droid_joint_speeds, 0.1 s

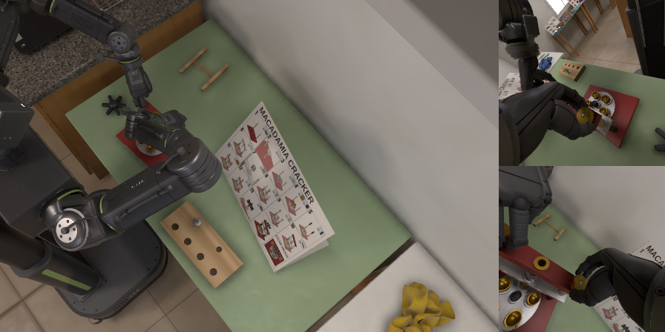R joints 118 22 -131 131 53 -66 123, 430 -61 166, -1 0 -100, 100 -4 -1, 25, tips 13 21 104, 20 57 106, 5 59 105, -8 36 47, -18 35 43. L joints 101 42 -114 108 127 -51 -66, 419 82 164, 1 1 -100, 37 93 2, 25, tips 13 -21 104, 20 -58 105, 5 -60 106, -9 -35 47, -18 -35 43. Torso joints 741. Base. Camera 155 -612 1550, 25 21 -94, 74 -67 4

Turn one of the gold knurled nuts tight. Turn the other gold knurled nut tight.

[-0.33, 0.71, 0.27, -0.15, 0.11, 0.91, -2.19, 0.63, 0.000, -0.012, 0.000, -0.001, 0.010, 0.000, 0.000, 0.011, 0.000, 0.000, 0.000, 0.000, 0.000, 0.000, 0.000, 0.98, -0.24, -1.19, 0.63, -1.48, 1.35, 2.92, 0.64, 0.000, 0.000, 0.000, 0.005, -0.012, 0.000, 0.000, -0.015, 0.001, 0.000, 0.000, 0.000, 0.000, 0.000, 0.000, -0.003, 0.000, 0.000, 0.00]
